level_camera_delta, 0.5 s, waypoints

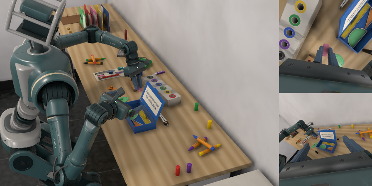R -46 756 1125, 46 29 84, 82 23 -53, 110. L -6 947 1535, 20 96 -19, -70 0 -72, 17. Base. Camera 1020, 0 54 84, 100 0 0

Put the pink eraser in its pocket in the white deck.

R500501500500500500500 L369482592500434500483
